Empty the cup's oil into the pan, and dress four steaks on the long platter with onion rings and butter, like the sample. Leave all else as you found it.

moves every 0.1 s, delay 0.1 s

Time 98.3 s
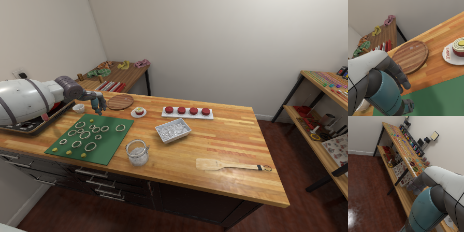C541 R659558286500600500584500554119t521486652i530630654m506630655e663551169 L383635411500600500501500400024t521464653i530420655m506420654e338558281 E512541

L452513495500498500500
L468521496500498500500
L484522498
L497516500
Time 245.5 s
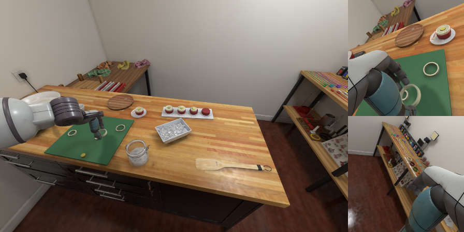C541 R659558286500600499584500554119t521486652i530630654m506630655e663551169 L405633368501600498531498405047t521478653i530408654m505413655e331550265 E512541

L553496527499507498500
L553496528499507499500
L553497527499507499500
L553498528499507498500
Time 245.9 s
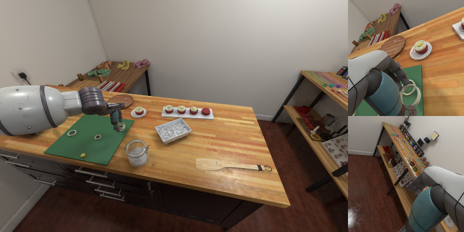C541 R659558286500600500584500554119t521486652i530630654m506630655e663551169 L427632379503600495521495402047t521478653i530408654m505413655e340553286 E512541

L553498528499507498500e532503545
L553497528499507498500e534501544
L553496528499507498500e536501542
L553499527498507498500e537503540
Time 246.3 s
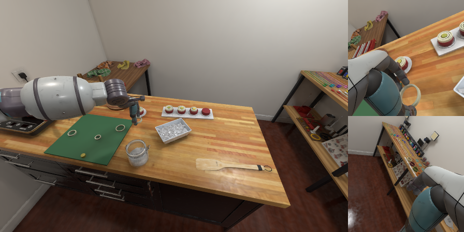C541 R659558286500600500584500554119t521486652i530630654m506630655e663551169 L448631390504600493511492401047t521478653i530408654m505413655e353554305 E512541

L553499527499507499500e539503538
L552500528499507499500e540504536
L552500528499507498500e542504533
L553501528499507498500e543504531
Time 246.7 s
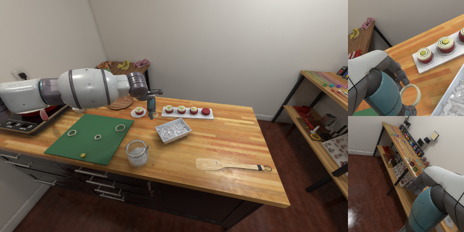C541 R659558286500600500584500554119t521486652i530630654m506630655e663551169 L469630401505599490501489401047t521478653i530408654m505413655e369555321 E512541

L553500527499507498500e545504529
L553503527499507498500e547505528
L552504527499506498500e548505525
L553504528500507498500e550506523
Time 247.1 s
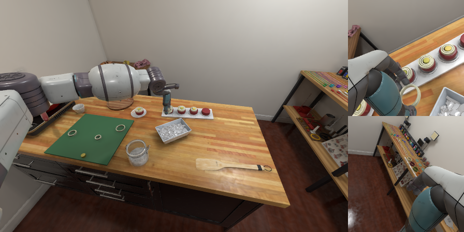C541 R659558286500600499584500554119t521486652i530630654m506630655e663551169 L491631413506599486491487401047t521478653i530408654m505413655e388557333 E512541

L553504527499507498500e552507521
L552505527499507498500e554507519
L552505528499506499500e556507517
L552504528500506499500e558507514
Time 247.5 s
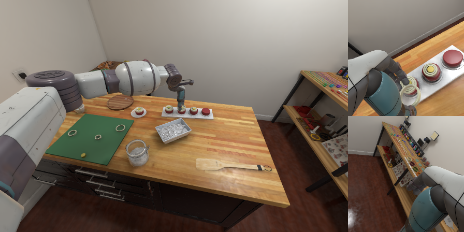C541 R659558286500600499584500554119t521486652i530630654m506630655e663551169 L512633424507598483481484403047t521478653i530408654m505413655e409560342 E512541

L545508523500506499500e552509510
L532512517501504498500e539509505
L517516510501502499500e523510501
L506516504e510510500
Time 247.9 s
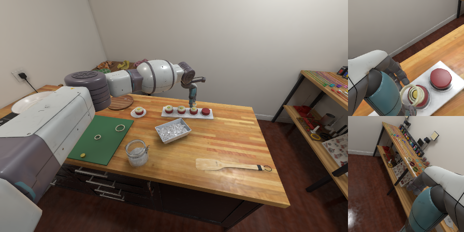C541 R659558286500600499584500554119t521486652i530630654m506630655e662551169 L530636433506598481473483405047t521478653i530408654m505413655e430562346 E512541

L500511501e502507500
L498505501e498503500
Le498500499
hold
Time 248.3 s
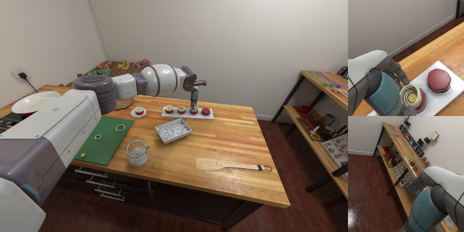C541 R659558286500600500584500554119t521486652i530630654m506630655e663551169 L533640434507598481473484405047t521478653i530408654m505413655e434565346 E512541

hold
hold
hold
L499502501
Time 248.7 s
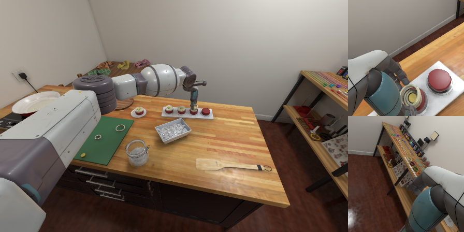C541 R659558286500600500584500554119t521486652i530630654m506630655e663551169 L532641434507598482473484405047t521478653i530408654m505413655e433565347 E512541

L499503501
L500504500
L500504499
hold
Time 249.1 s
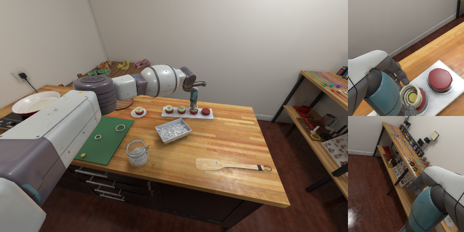C541 R659558286500600500584500554119t521486652i530630654m506630655e663551169 L532641434507598482473484405047t521478653i530408654m505413655e433566346 E512541

L499502498
L501500498
L502500498
L502501498502500500500
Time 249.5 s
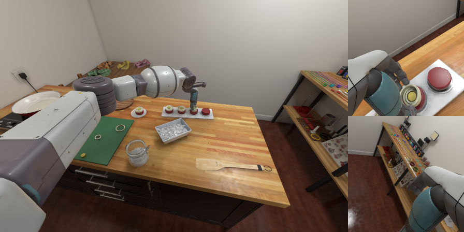C541 R659558286500600500584500554119t521486652i530630654m506630655e663551169 L532642434507598482473484405047t521478653i530408654m505413655e433566346 E512541

L501501497504500501500
L500502496506500502500
L501501497507500503500
L501502497507500503500
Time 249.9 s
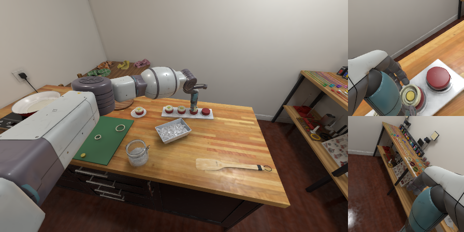C541 R659558286500600500584500554119t521486652i530630654m506630655e663551169 L532643433505599486473488404047t521478653i530408654m505413655e431566346 E512541

L502502497507500503500
L501503497506500502500
L501502498505501502500e498496500
L499502500504500502500
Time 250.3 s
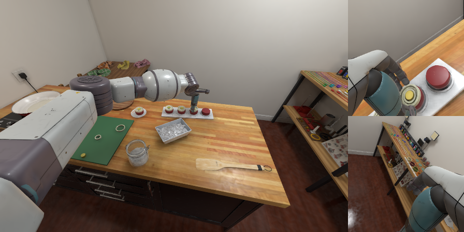C541 R659558286500600500584500554119t521486652i530630654m506630655e663551169 L533644432502600496473497404047t521478653i530408654m505413655e430566346 E512541

L500501501
L500502502501500500500
L499501503
hold
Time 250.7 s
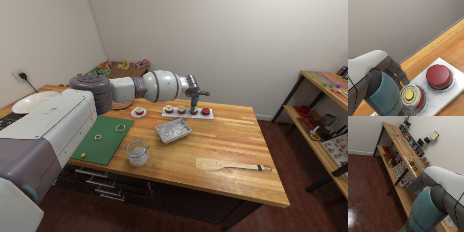C541 R659558286500600500584500554119t521486652i530630654m506630655e663551169 L533644433500600500473500404047t521478653i530408654m505413655e430565346 E512541

hold
hold
Lt500496500i500502500
L501501500t500499500i500501500m500501500
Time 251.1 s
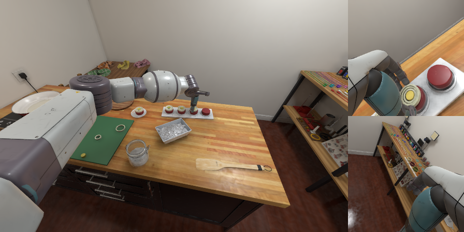C541 R659558286500600500584500554119t521486652i530630654m506630655e663551169 L533645433500600500473500404047t521478653i530408654m505413655e430565346 E512541

Lt500501500i500499500m500499500
hold
Lt500501500i500499500m500498500
L500498500t500501500i500499500
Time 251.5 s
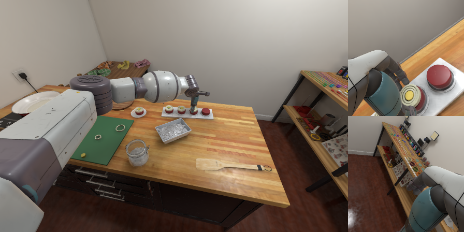C541 R659558286500600500584500554119t521486652i530630654m506630655e663551169 L533645433500600500473500404050t521479653i530407655m505412655e430565346 E512541

L500491500t500503500i500497500m500497500
L500482500t500504500i500496500m500496500
L500478500t500503500m500495500
L499480500t500501500m500494500
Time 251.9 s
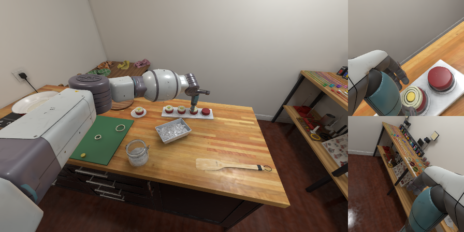C541 R659558286500600500584500554119t521486652i530630654m506630655e663551169 L533641433500600500473500404055t521482653i530404655m505409655e430564346 E512541

L500489499t500499500
L500495500
hold
hold
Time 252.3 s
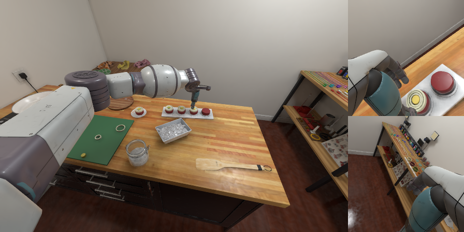C541 R659558286500600500584500554119t521486652i530630654m506630655e663551169 L533636433500600500473500404059t521482653i530403655m505403655e429562347 E512541

hold
L492498495t500496500i500503500m501504500e490495500
L482496489500499500500t500492500i500507500m501508500e478493498
L466496481500497500500t500490500i500510500m500511500e462493493
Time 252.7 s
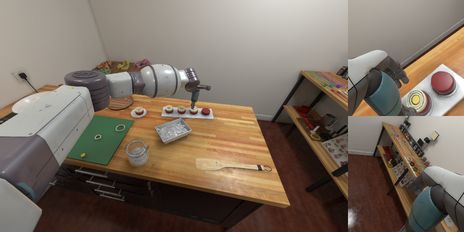C541 R659558286500600500584500554119t521486652i530630654m506630655e663551169 L532636432500600500473500404058t521481653i530403655m505404655e428561346 E512541

L456497475500497500500t500489500i500511500m500511500e451496489
L449499471500497500500t500490500i500511500m500506499e445497485
L447502469499497500500t500492500i500505500m500506499e445498483
L447500470499496500500t500497500i500504500m500504500e446496480
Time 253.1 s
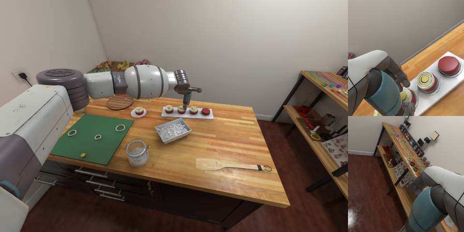C541 R659558286500600500584500554119t521486652i530630654m506630655e663551169 L516634423500600501477501403033t521469653i530416655m506416655e409559342 E512541

L448501469499496501500t500501500i500501500m500499500e448496477
L448502469499497501500t500498499i500504499m500501500e450497475
L448500469499497500500t500499500i500501500e451497472
L446502469498497500500m500501500e451497470
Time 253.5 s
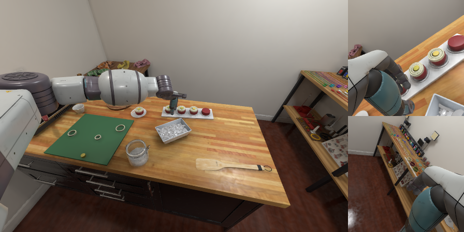C541 R659558286500600500584500554119t521486652i530630654m506630655e663551169 L495634411500600501481501402027t521466653i530420654m506418654e388557333 E512541

L446501469499496500500t500497500i500501500m500501500e453497468
L447501470499496501500e455496466
L448500470499497501500t500499500i500499500e457496463
L448500470499497500500t500501500e458495460
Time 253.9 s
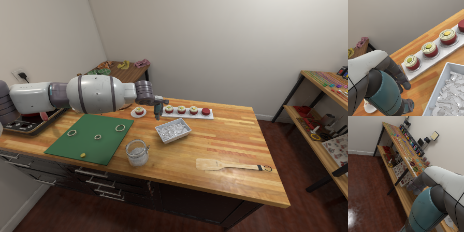C541 R659558286500600500584500554119t521486652i530630654m506630655e663551169 L474634398500600501487501401022t521463653i530422654m506420654e369556320 E512541

L448501469499496500500
L448500469499496500500
L448500470499497500500
L447500470499497500500
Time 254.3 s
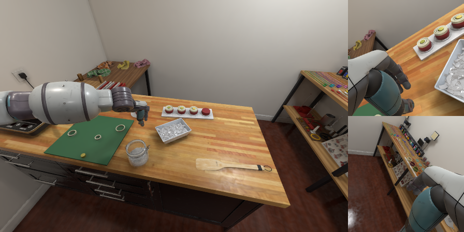C541 R659558286500600500584500554119t521486652i530630654m506630655e663551169 L453634385500600500491501400024t521464653i530420655m506420654e352555303 E512541

L448501470499496501500
L448500469500496501500
L448500469500497500500
L448500469499497500500
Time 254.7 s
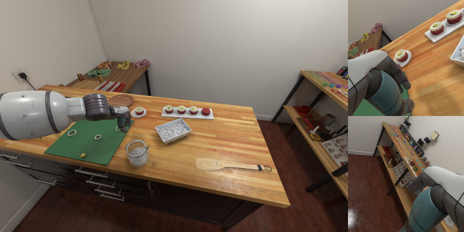C541 R659558286500600500584500554119t521486652i530630654m506630655e663551169 L432634373500600500496500400024t521464653i530420655m506420654e338553282 E512541

L448501470499497500500
L448500470499496500500
L448500469500496500500
L448500469500496500500e489492439
